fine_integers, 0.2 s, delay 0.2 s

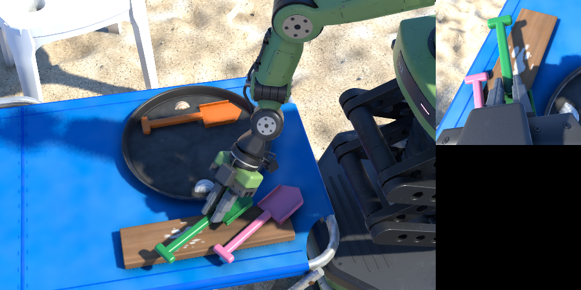R 484 -10 370, 57 33 -76, 50 -87 0, 17. Camera 660 782 1544, -15 -63 -76, -97 23 0
48416,-996,37036,-26916,-7179,-10043,1680

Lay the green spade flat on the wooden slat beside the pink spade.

48457,-645,36968,-26914,-7139,-10059,0
